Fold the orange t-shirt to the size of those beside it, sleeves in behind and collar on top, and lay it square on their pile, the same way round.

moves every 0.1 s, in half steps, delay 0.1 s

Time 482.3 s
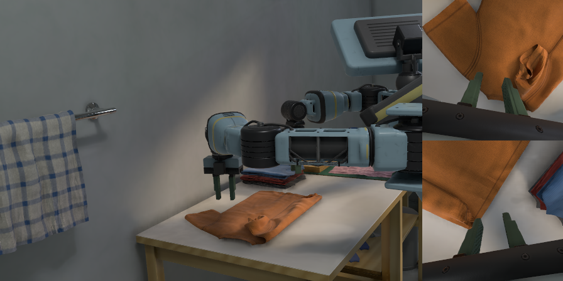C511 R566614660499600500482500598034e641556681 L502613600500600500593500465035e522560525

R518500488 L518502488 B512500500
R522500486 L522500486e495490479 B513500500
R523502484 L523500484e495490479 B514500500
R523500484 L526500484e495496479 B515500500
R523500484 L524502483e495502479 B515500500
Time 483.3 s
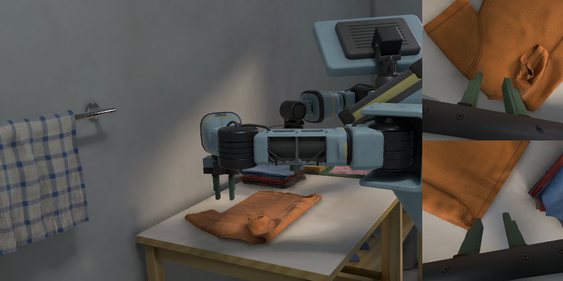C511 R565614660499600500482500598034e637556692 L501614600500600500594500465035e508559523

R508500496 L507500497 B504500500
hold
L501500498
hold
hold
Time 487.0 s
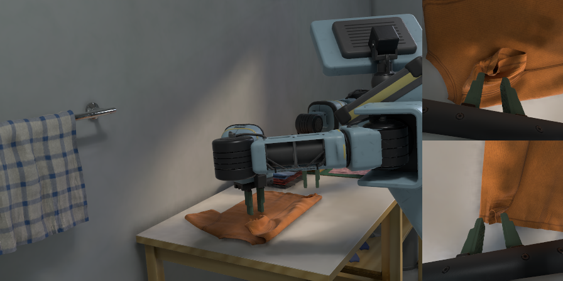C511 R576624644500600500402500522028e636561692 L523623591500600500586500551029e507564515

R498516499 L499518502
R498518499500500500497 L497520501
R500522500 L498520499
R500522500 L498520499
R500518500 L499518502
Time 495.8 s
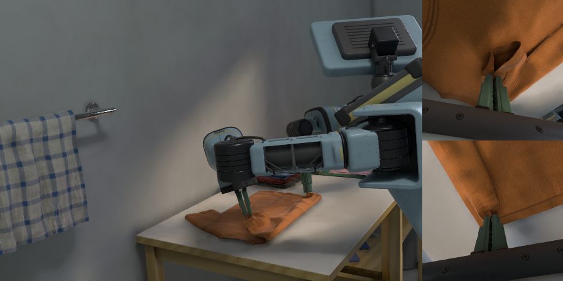C511 R574629647505596473438524575002e641567694 L517625594523596486597476494004e508567524

R497500505487532494500 L491500503498528489500
R495500507489532495500 L491502503499528487500
R497500505487532494500 L492502504497528486500
R497502505487530494500 L492502504496528488500
R497504505490530493500 L492504504498528489500
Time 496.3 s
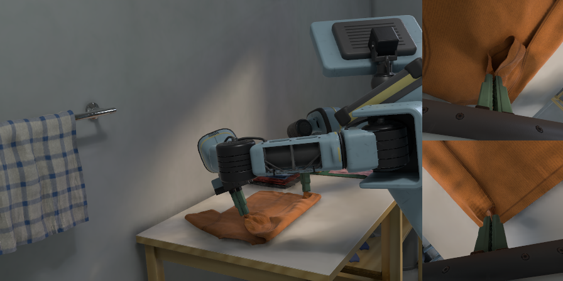C511 R573629648500592461465536586002e645569694 L515625595530592477588464470004e509569531

R498504506490530493500e513502502 L492506502498528489500
R497504505489530495500 L492506502497526491500
R497504505489528495500 L493508503497526491500
R498506503489528495500 L493510503498526489500e510492531
R497504505489528495500 L493510503498524489500e511486534
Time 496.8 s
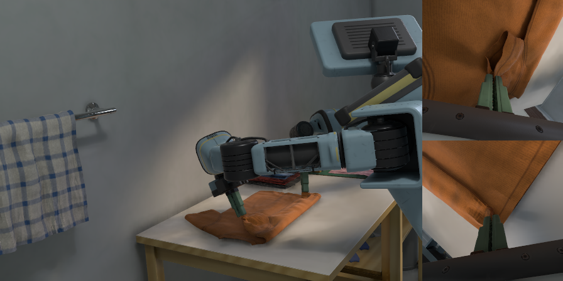C511 R572630650494588453492546588002e649571695 L513626595532588466574454450004e512570538

R497504505491526496500 L491506503497522491500e513492531
R497506505492524494500 L493508503497522491500e514502529
R499506504492522494500 L493510503498520492500e512500528
R498504503492520497500 L493510503498518492500e513494523
R499506502492520497500 L495508504497518493500e515498525
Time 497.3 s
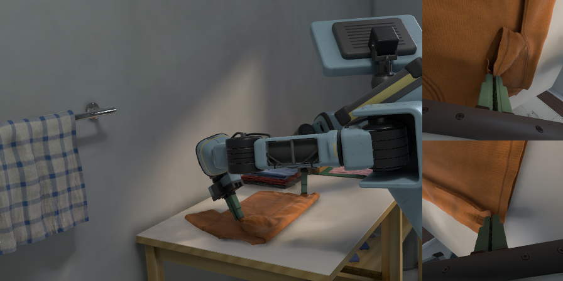C511 R571631651486584448514554583002e653572695 L511629596533584457557446438004e515569546

R498506503493518495500 L496506502499516494500e510504521
R499504504495514497500 L497506501499514494500
R499502502497508498500
hold
hold
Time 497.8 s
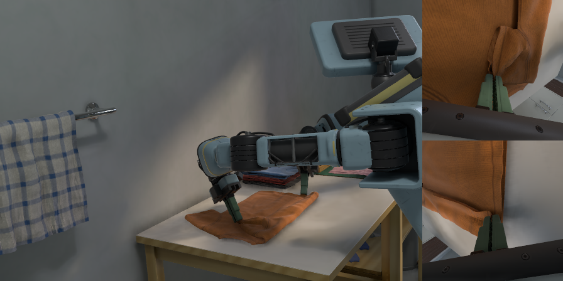C511 R571632652481582446528557577002e656573695 L511630597531582452545443432004e518569551

hold
R504500498 L500502500
R505500496
R508500496 L501502498
R509500494 L504500498
R510500492 L505500496
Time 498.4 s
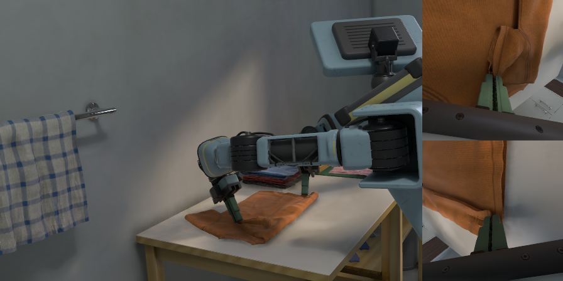C511 R572632651481582446528557577002e657573695 L511631596531582452545443432004e518569551

R510500492
R510500492 L504500498
R510500492 L504500498
R508500496
R505500496 L503500499
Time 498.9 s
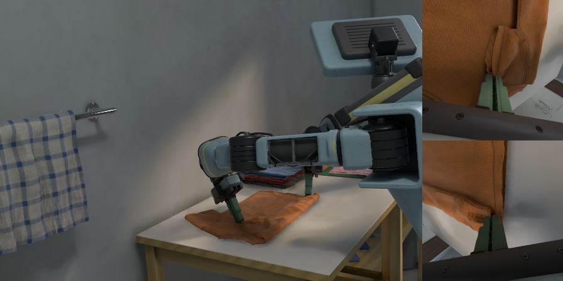C511 R575632649481582446528557577002e659573696 L512631596531582452546443432004e517569549

R504500498
hold
hold
hold
R497500501500500500505 L500500500500500500503
R496500502500500500507 L498500499500500500506
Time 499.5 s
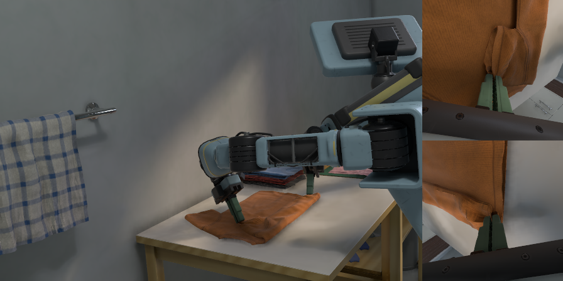C511 R575632648481582446528557577002e660573696 L512631596531582452546443432004e517569549

R495498504 L497498501
R494498505500500500504 L499498502500500500503
R493496507 L498496503
R493496507500500500504 L497494505500500500504
R495494507e499490502 L495492507
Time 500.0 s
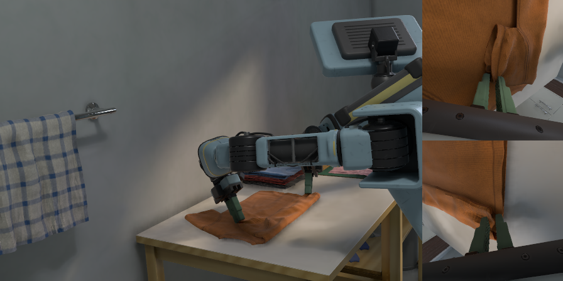C511 R574632650481582446528557577012e659573696 L512630596531582452546443432013e517569550

R500490510500500500504 L494490508500500500504
R503486517 L492486512
R506486519 L491484516
R507484522 L489484519
R505484521502500501500 L485484519
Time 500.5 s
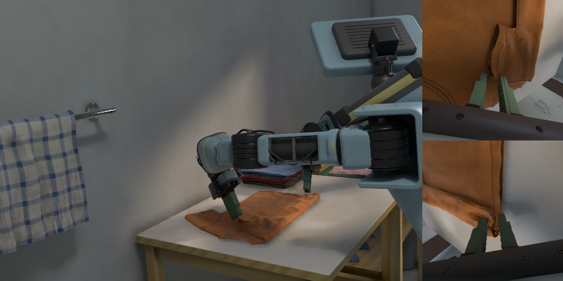C511 R574629653481582446528557577020e660571696 L510627599531582452545443432021e519568553

R499486516507494500500 L484486516504494505500
R490488510513488499500 L483490515509488511500
R485490507518484498500 L478494514513482513500
R483492510521484498500 L478496514513478516500
R479492512523482499500 L477496513515478517500
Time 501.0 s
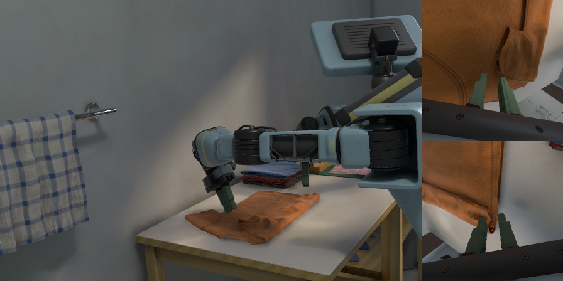C511 R573625657485586452522550584020e657569696 L505624603530586459554450433021e520566555

R477492513523482499500 L475494515515478517500e483480471
R475492515523482499500 L474494516515478517500
R473492515523482499500 L474496516514478519500
R470494516521482498500e451478490 L473496515513480516500
R467496513521482498500 L471496514513480516500
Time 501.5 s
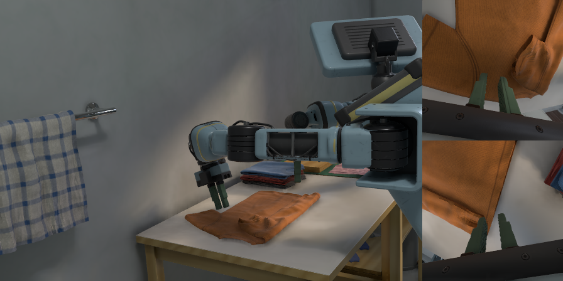C511 R566623661493595471506530595020e643564694 L498623608520595478576471442021e515561548

R467496513521484498500 L471498514513480516500
R467496513520486499500 L474500514513482516500
R465496512517486500500 L474498514513484513500
R465498512517486497500 L473498511511484512500
R466498511516488499500 L473500511509484511500
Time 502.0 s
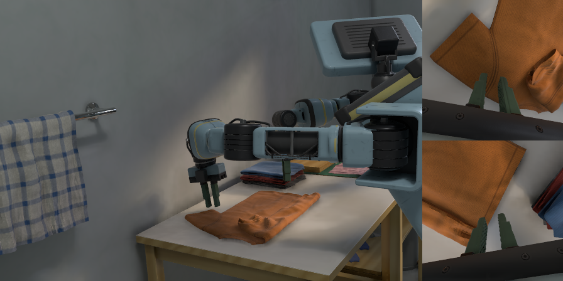C511 R557622665498599487492512599020e631561691 L491622611509599492588488454021e513560543

R467498509514488500500 L474500509509486511500
R471500507513488499500 L479500510508488510500
R474500506513492499500 L481498506508490510500
R485500504507496500500 L488500504
L494500501502498501500
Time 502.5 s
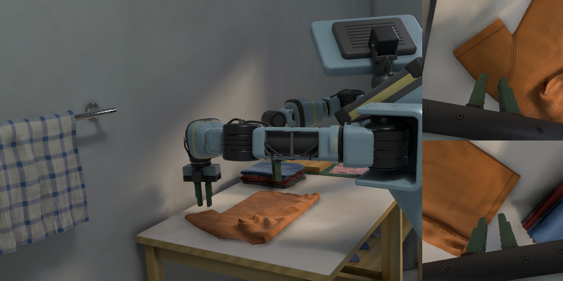C511 R549622667500600500483500598020e623559687 L485622613500600500593500464021e513560541

hold
hold
B501500500
B509500500
B524500500
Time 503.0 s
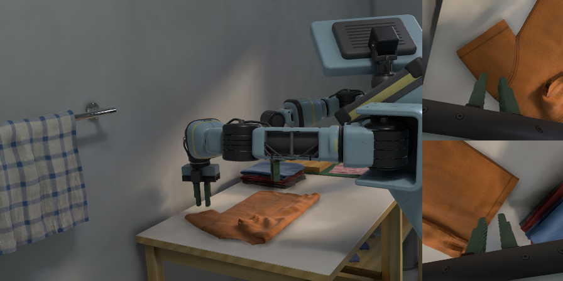C511 R549622667500600500482500598020e623559687 L484622614500600500593500464021e513560542

B535501499
B536501499
B526500500
hold
hold
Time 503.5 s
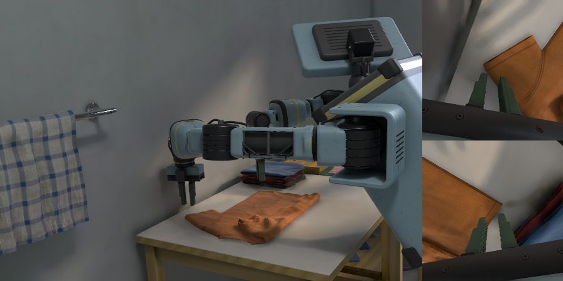C511 R535623676500600500483500598020e611559695 L471623622501600500593499464021e500560550

hold
hold
R496502502
hold
hold
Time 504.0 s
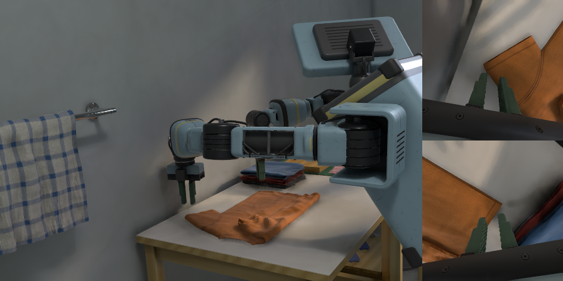C511 R536622676500600500483500598020e611559695 L472622622500600500593500464021e500560550

hold
hold
R499510502 L499508502
R497520501 L499518502
R497528501 L498526503
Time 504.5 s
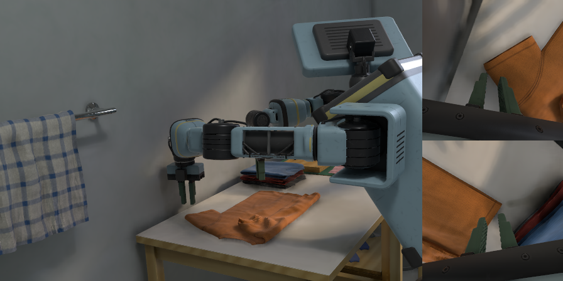C511 R536622676500600500482500598020e611560695 L472622622500600500593500464021e500560550

R496530499 L495530504
R494532501 L497530505
R496532502 L498530503
R497530501 L498526503
R497522501 L498520503
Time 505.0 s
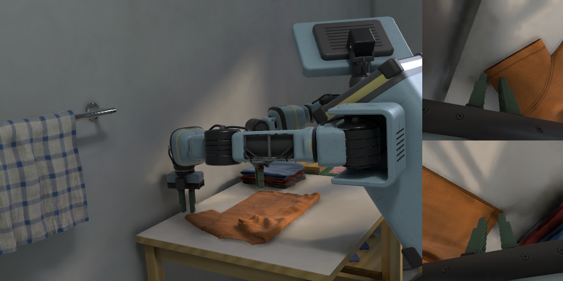C511 R535630676500600500482500598020e609564695 L471630623500600500593500464021e501565552

R499512502 L499512502
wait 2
R500500500
hold
R500502500 L500502500
R500504500 L500504500
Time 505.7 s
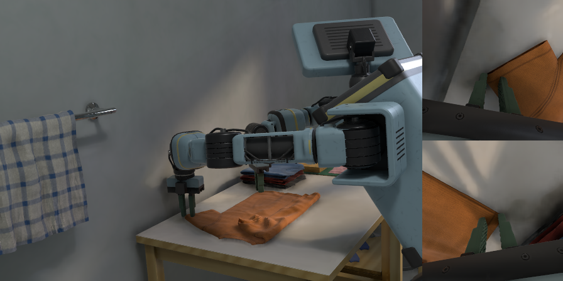C511 R535634676500600500482500598020e609566694 L471633623500600500593500464021e502566553

R500506500 L500506500
R500506500 L500506500
R500506500 L500506500
R500506500 L500506500
R500506500 L500506500
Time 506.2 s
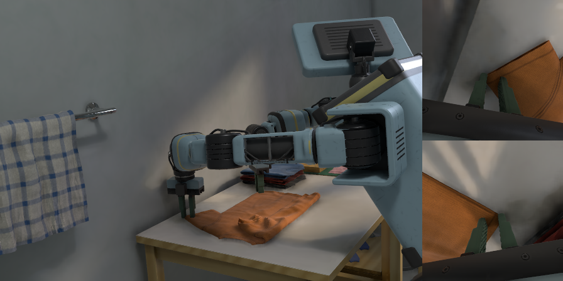C511 R535635676500600500482500598020e609566694 L471634623500600500593500464021e502567553

R500506500
R500508500 L500508500500500500503
R500506500500498500497 L500508500500500500497
R499506497 L503506499
R501506496500500500496 L504506498500500500496
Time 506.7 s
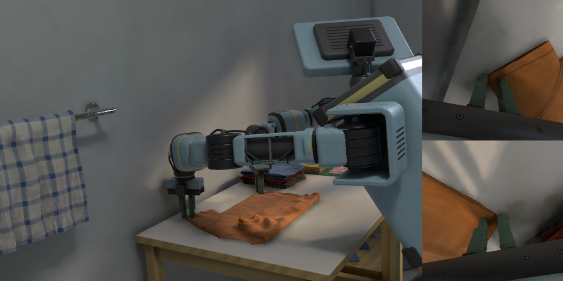C511 R535635676500600500482500598017e609567694 L471634623500600500593500464017e502567553

R502506494 L505508496
R502506494498500499496 L505508496500500500496
R502506494 L505506496
R501506496500500500497 L504506498498500499497
R502506494 L504508498
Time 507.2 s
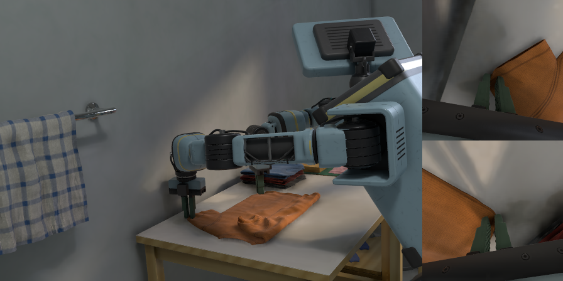C511 R535635675500600500482500598004e609567694 L472634623500600501593500464006e501567552

R501506496500500500497 L504508498500500500497
R501506496 L504506498
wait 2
R501508498 L503508499
L503508499498500499506
hold
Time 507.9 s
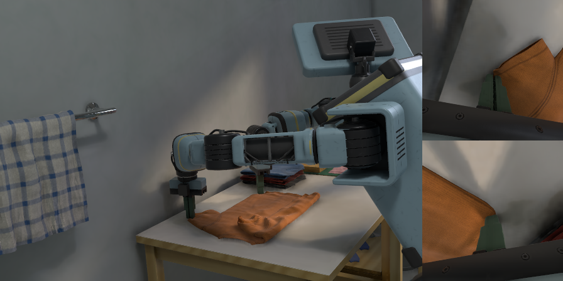C511 R535635674499600500482500598000e609567694 L473634623500600501593500464002e501567551

hold
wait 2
R500504500
R500500500499500497510
R500496500499502497509
R500492500498502499519
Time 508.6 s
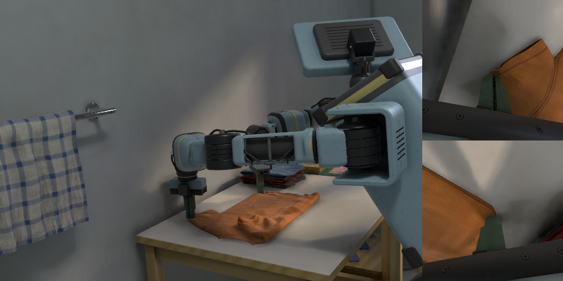C511 R535635674500600500482500598005e609567694 L473634623500600500593500464003e501567551

R500490500
R499492502500500500519
R498494503
R498494503
hold
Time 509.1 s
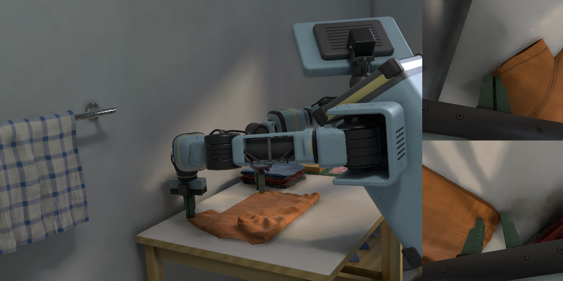C511 R535633674501600500482500598029e609566694 L473634623500600500593500464003e501567551

R499500502
hold
hold
R501504496
R504508491
R505510489
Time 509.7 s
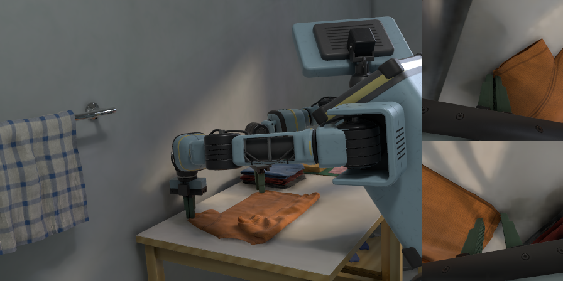C511 R535633673501600500483500598029e609566694 L473634623500600500593500464003e501567551

R504510491
R502506494
R499502497
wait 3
R500504500
R500506500
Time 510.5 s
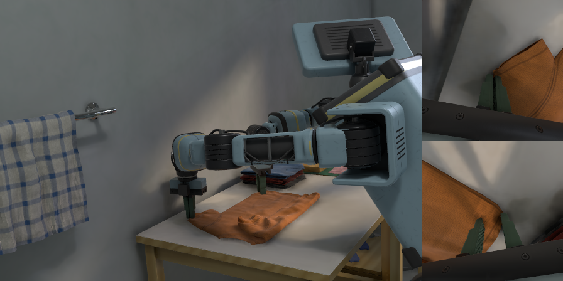C511 R536634672501600500482500598029e609567694 L473634623500600500593500464003e501567551

R500508500
R500508500
R500510500
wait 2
R500508500500500500496
R501508498
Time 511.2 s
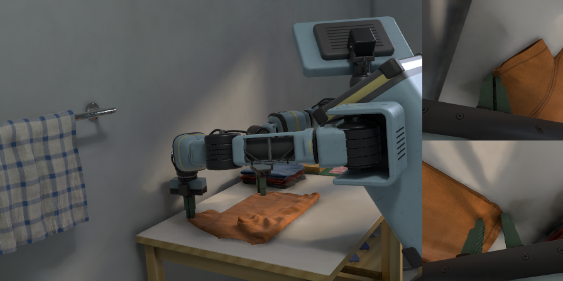C511 R536635672500600500483500598029e609567694 L473634623500600500593500464003e501567551

R501508496498500499496
R501508496
R501508496500500500496
R502508494
R502508494500500500496
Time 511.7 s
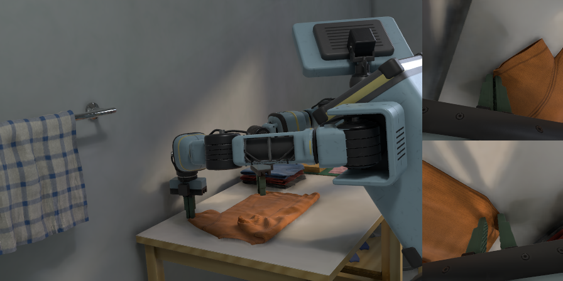C511 R536635671500600500483500599018e609567694 L473634623500600500593500464003e501567551

R502508494
R502508494499498497496
R502508494
R502508494498500499497
R502508494
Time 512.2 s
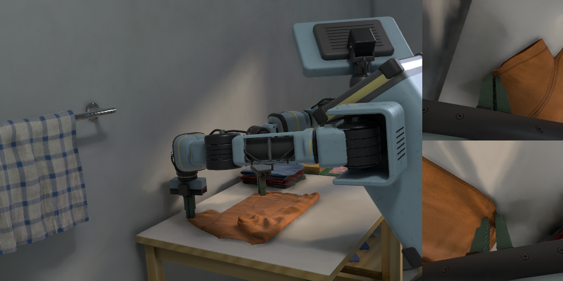C511 R536635670501600500482500598011e608567694 L473634623500600500593500464003e501567551

R502508494500500500497
hold
R502508497
hold
hold
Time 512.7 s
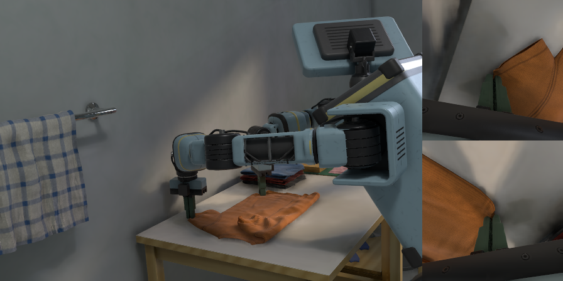C511 R536635669500600500482500598002e608567694 L473634623500600500593500464003e501567551

R501508498498500499506
hold
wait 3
R501504498502494501500 L504496498502502501500
R504500498502488504500 L506486495502502504500
R504496498504484505500 L506474495504504505500
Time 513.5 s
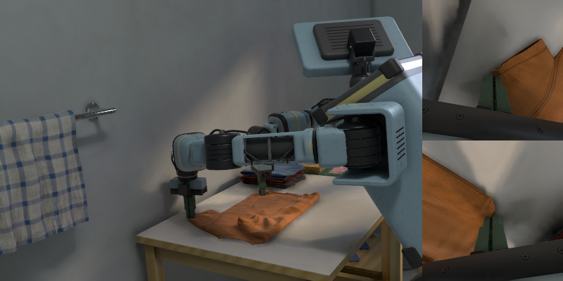C511 R536635669500600501480499598002e609567694 L473633622499600501593501463003e500566549

R504492498504484505500 L509468494504504505500
R504488501504484505500 L512464493504504505500
R506486499504482508500 L514460490504504505500
R505486496504480508500 L518458488505506506500
R505486496505480506500 L519458486504506508500
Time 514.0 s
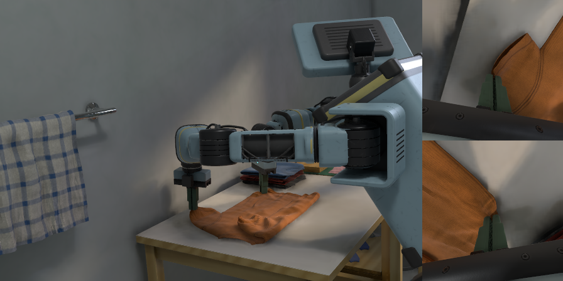C511 R538633669494600503467495594002e612566696 L476625621494600504592507460003e498562543

R507486497505480506500 L523456484504506508500e492468466
R507486497506478509500 L526456484505508506500e493464464
R509484497506478509500 L530456482507508507500e494468459
R511484495506476509500 L532456478506506509500e495474458
R511484495506476509500 L534456475506506509500
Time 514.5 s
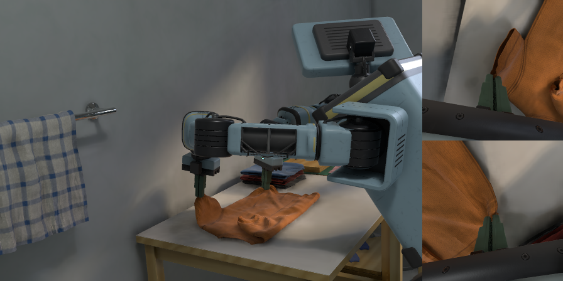C511 R540628668485599507448486584002e617563698 L483612616486598511587518455003e495552531

R512488493506476509500 L537462474504508508500
R512488493506474509500 L540466474506508509500
R512490493506474509500 L544468472506508509500
R513490495506474509500 L546474468506508509500
R515492493508474510500e528492509 L546480468506508509500
